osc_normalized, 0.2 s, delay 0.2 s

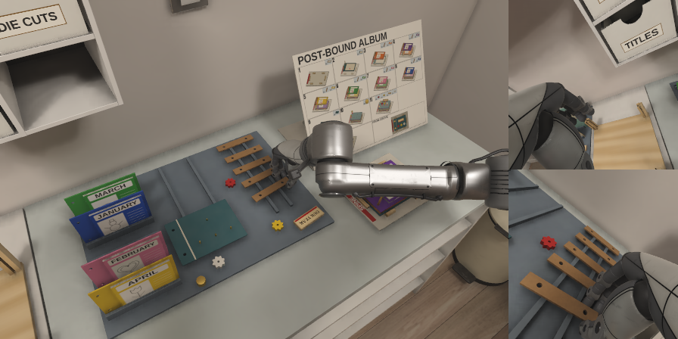R 556 -390 807, 0 0 -100, 94 -35 0, 16, tips 16 35 134, 26 66 136, 6 68 135, -11 61 131. L 673 250 1166, 0 0 -100, -100 0 0, 104, tips 9 10 133, 25 -112 135, 7 -113 135, -11 -113 131. Base. Camera 280 118 1473, 40 -54 -74, -81 -59 0

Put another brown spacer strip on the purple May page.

[-0.002, -0.004, 0.087, 0.000, 0.000, 0.000, 0.97, 0.000, 0.000, 0.000, 0.000, 0.000, 0.000, 0.000, 0.000, 0.000, 0.000, 0.000, 0.000, 0.000, 0.000, 0.000, 0.000, 0.000, 0.000, -1.00, 0.000, 0.000, 0.000, 0.000, 0.000, 0.000, 0.000, 0.000, 0.000, 0.000, 0.000, 0.000, 0.000, 0.000, 0.000]
